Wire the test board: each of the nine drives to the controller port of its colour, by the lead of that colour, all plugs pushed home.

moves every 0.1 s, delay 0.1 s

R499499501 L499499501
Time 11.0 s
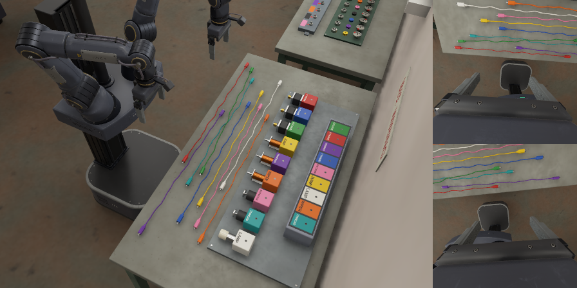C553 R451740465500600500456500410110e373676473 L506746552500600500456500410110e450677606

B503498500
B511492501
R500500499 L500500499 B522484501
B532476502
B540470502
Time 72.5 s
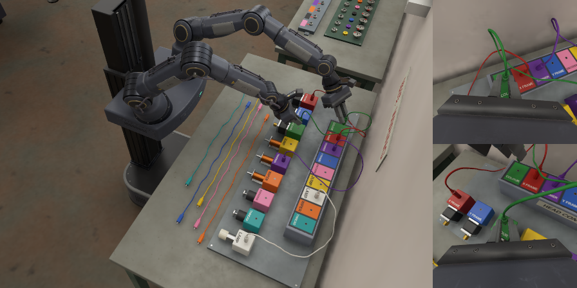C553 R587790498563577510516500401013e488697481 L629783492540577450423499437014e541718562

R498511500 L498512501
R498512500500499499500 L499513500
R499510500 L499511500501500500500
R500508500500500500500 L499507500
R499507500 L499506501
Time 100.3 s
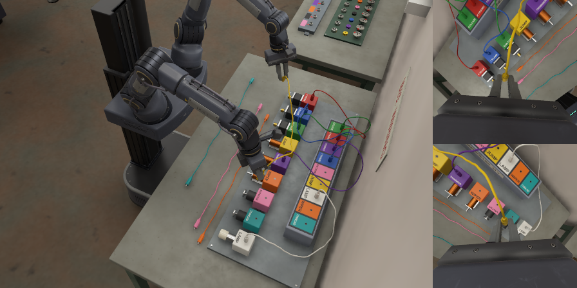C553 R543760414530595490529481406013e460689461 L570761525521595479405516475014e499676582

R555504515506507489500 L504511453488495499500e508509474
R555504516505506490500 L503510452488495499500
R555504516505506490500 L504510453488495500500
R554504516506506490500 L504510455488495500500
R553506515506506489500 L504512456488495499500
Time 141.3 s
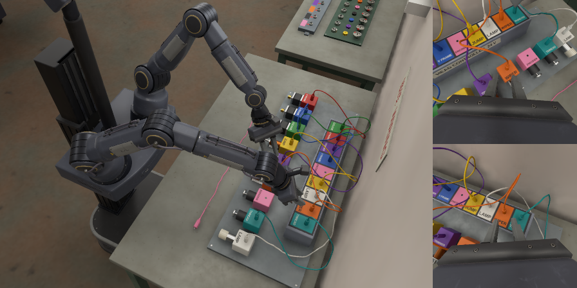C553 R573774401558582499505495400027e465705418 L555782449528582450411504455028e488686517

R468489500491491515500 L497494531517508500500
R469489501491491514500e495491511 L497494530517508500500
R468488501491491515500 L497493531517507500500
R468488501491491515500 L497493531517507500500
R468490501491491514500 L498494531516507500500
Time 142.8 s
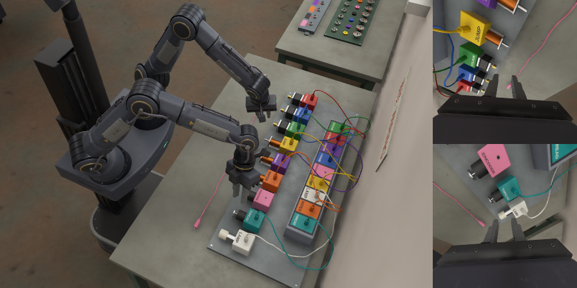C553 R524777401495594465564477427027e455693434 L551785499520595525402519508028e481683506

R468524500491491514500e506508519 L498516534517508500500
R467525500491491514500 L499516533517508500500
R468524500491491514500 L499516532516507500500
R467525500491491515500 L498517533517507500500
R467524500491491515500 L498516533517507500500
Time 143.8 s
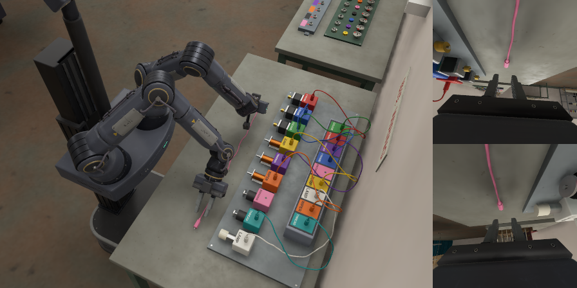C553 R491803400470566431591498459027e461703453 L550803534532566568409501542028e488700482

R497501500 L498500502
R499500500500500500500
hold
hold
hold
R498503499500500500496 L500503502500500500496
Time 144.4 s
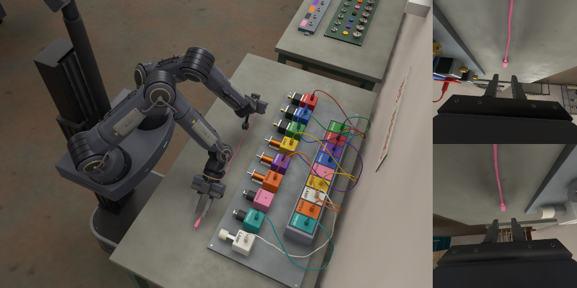C553 R490804400469564430592500460027e462704454 L550804535533564569409500542028e489701479

R496507496 L502507505500499500500
R495513493 L504513509500498500500
R494517492500501500500 L504518511500497500500
R495519494 L503519509500497500500
R497516496 L502516506
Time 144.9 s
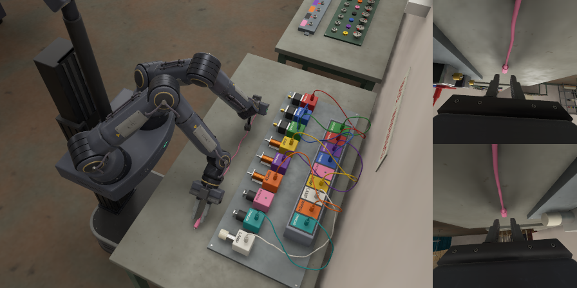C553 R488811397468564430591500459023e464707454 L552811539530564571408500539024e493707479

R498510498 L500510502
R498506499 L499506500
hold
hold
R499500500500500500476 L499499500500500500476
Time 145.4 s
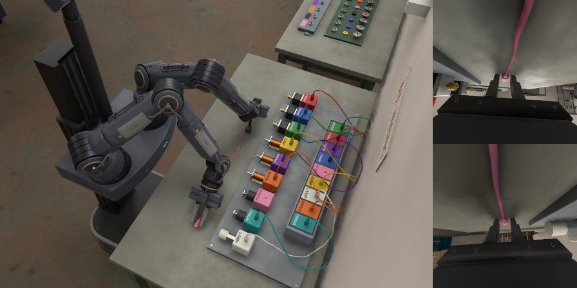C553 R487815396469564430591500459023e467711453 L552815540530564571408500539024e497712478

hold
hold
hold
hold
hold
hold
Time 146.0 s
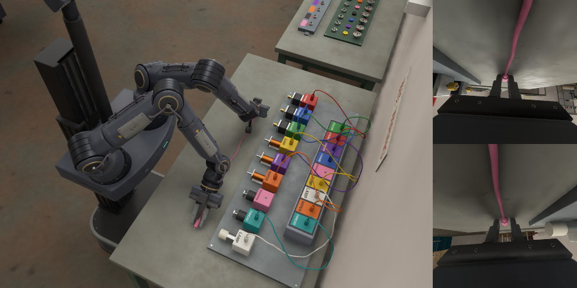C553 R487815396468564430591500459023e467711453 L552815540530564571408500538013e497712478

hold
hold
hold
R499494501501500499500 L498494500499499500500
R498487502502501498500e493488500 L497487499497498500500
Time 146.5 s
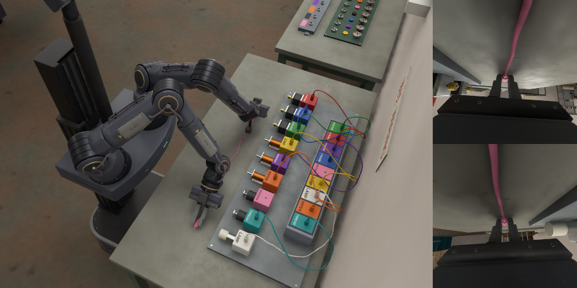C553 R487815396468564430591500459013e467711453 L552815540530564571408500538014e497712478

R496476504503503496500 L495476499495497499500
R494467506504504494500 L494466499493497499500
R493457507505504493500 L493456498491496499500
R493453508506505493500 L492453498491495499500
R494452508506505492500 L494452496490494499500e472462542
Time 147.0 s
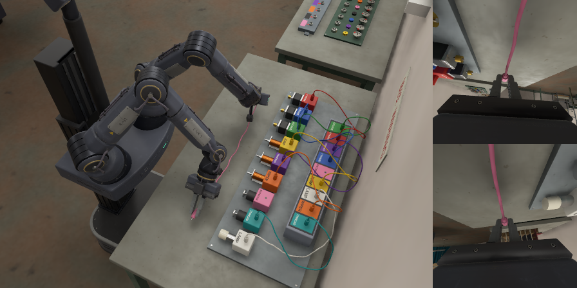C553 R485798399471572437588495454013e457697451 L550798539526572564406506532014e490695491

R496455507507505491500 L496454494489494498500
R500463504507506490500 L501462490488493498500
R504469502508507489500 L506469486487492498500
R508478499509507489500 L512478481485492498500
R511484497509507488500 L516484478485492498500
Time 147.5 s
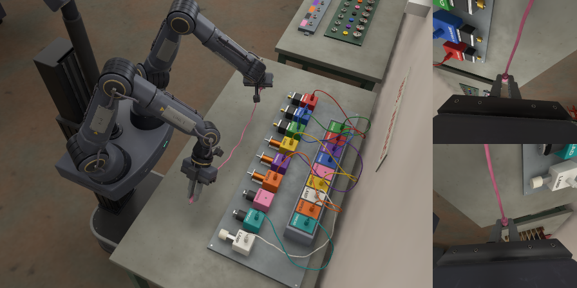C553 R486778402480585451581486443013e437681440 L551778534522584549403515518014e477680512

R513486497509508487500 L518486476484492498500
R513486497509508487500 L518486476484492498500
R514486497510508486500 L518485475483492498500
R514486497510507486500 L518486475484492498500
R514486496510507487500 L518486475484491497500
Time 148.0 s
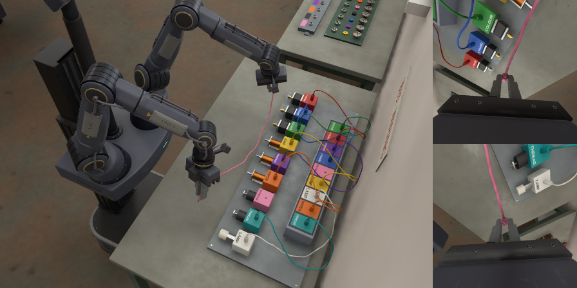C553 R493770401496595470567480429013e429676430 L561770521520595525402521497014e479680518

R514486496510508487500e489498489 L518486475483491497500
R513486497509508487500 L518485476484492498500
R514484497509507486500 L519484475484492498500
R515487498509507487500 L519486473484492497500
R517490500509507488500 L518489470484492497500
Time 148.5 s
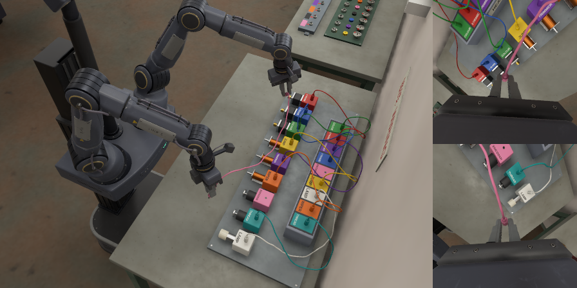C553 R502763399517598487552480417013e422675423 L572763507522598499406521475013e484683520

R522495504509507489500 L518493466486493498500
R526499508508506489500 L519496460487493498500
R530505512507505490500 L519500454488494498500
R532508515506505491500 L518503450489494498500e516515479
R533510516506505491500 L519504448489494498500e517517477
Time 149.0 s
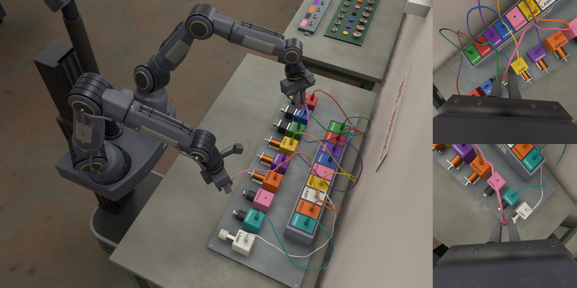C553 R516762403534594499538485409013e424676420 L583761486527594478411516458013e491688517

R533510516507505491500 L518504449489495498500e517518479
R533510516507505491500 L518503450489495498500
R533510516506505491500 L518503450489495498500
R532510516506505491500 L518504451489494498500
R531510515506505491500 L518506452489494498500
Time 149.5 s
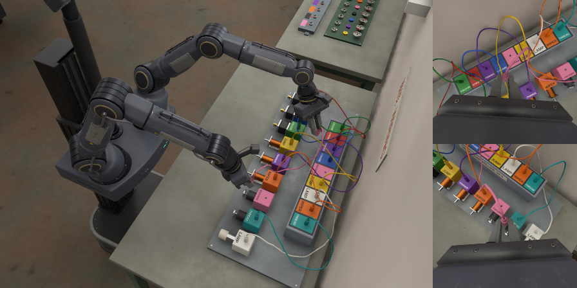C553 R535768412549587506527491404013e436680421 L595763459533587464416510446013e500698505

R527515512506504492500 L515510459490495498500
R521519508505503493500 L512516470492496499500
R514525504504503494500 L509523481493497499500
R509529501503503495500 L507528490494498499500
R505528499502502496500 L504528496496498499500
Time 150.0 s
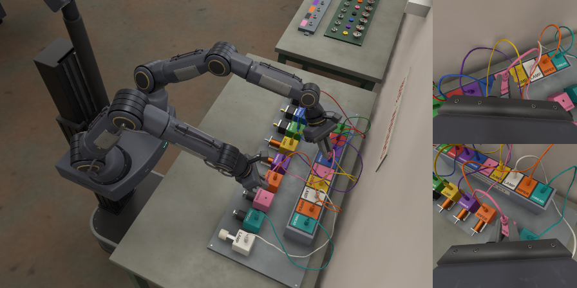C553 R547780417560580510519498402013e446687418 L603773441538580453421502438013e507711497

R503524499502501497500 L503524498497498499500
R501518499502501498500 L501518498497499499500
R501511499 L500510499
L499504501
L499501501500499500500
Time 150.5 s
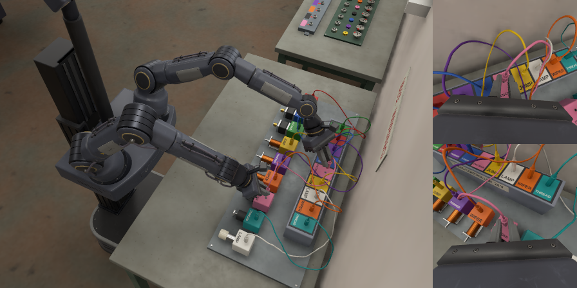C553 R549790416563577511517500401013e452693412 L604783440540577450422500437013e511715498

hold
hold
hold
hold
R499506500 L499505500
R499513500500500499500 L499512501
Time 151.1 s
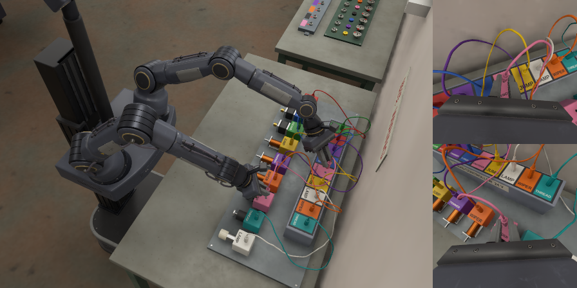C553 R549790416563577511517500401013e452694412 L604783440541577451423500436013e511715498

R499514500 L499513501
R499511500 L498510500
R499508501 L498507500
R499507500 L499507501
R499508500 L499508501
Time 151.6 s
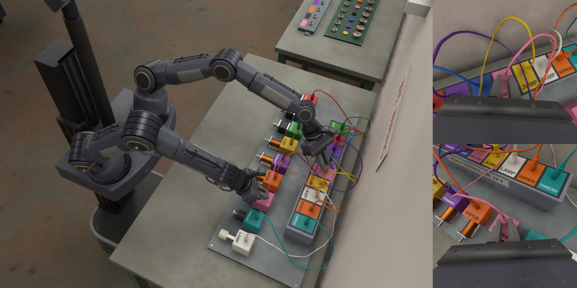C553 R549797417563576511517500401013e455697409 L605789440541577451423500436013e512718498

R499510500 L498510500
R499511500 L498512500
R499512500 L499514500
R499513500 L499514500501501501500
R499512500 L499514501
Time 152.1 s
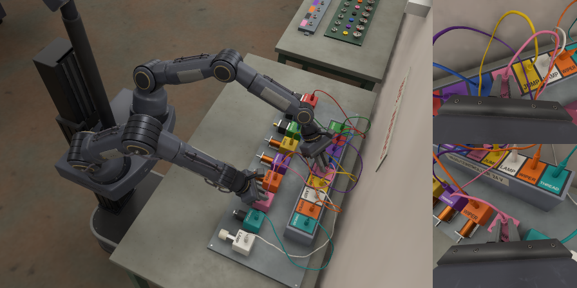C553 R549799417565575511517500401013e456699406 L604792440542576450423500436013e513719498

R499511500
L498513501
R499507500 L498508501
R499503500 L498502500
R499500500 L498499500
